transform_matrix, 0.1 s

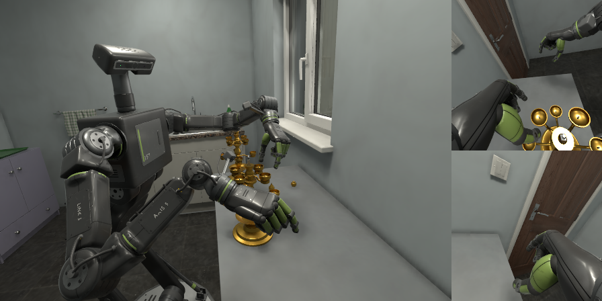R 553 -262 250, 43 16 -89, 86 -38 35, 41, tips 15 8 124, 15 85 125, 6 43 74, -10 40 66, -22 39 60. L 521 21 309, -26 -21 -94, -66 75 1, 41, tips 15 -8 124, 15 -86 126, 7 -43 74, -10 -41 66, -22 -39 60. Base. Camera 555 -708 572, -23 93 -28, 97 22 -8
right matrix: 0.283 0.857 0.431 0.553 0.910 -0.382 0.162 -0.262 0.303 0.346 -0.888 0.250; gripper: 0.041; thumb: 0.015 0.008 0.124; index: 0.015 0.085 0.125; middle: 0.006 0.043 0.074; ring: -0.010 0.040 0.066; little: -0.022 0.039 0.060
left matrix: -0.707 -0.656 -0.264 0.521 -0.621 0.754 -0.213 0.021 0.339 0.013 -0.941 0.309; gripper: 0.041; thumb: 0.015 -0.008 0.124; index: 0.015 -0.086 0.126; middle: 0.007 -0.043 0.074; ring: -0.010 -0.041 0.066; little: -0.022 -0.039 0.060
base: 0.000 0.000 0.000

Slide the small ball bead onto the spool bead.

right matrix: 0.283 0.857 0.431 0.553 0.910 -0.381 0.161 -0.262 0.302 0.347 -0.888 0.250; thumb: 0.015 0.009 0.124; index: 0.015 0.086 0.125; middle: 0.006 0.044 0.074; ring: -0.010 0.040 0.065; little: -0.021 0.039 0.060
left matrix: -0.644 -0.726 -0.243 0.535 -0.686 0.688 -0.237 0.034 0.339 0.014 -0.941 0.355; little: -0.021 -0.039 0.060
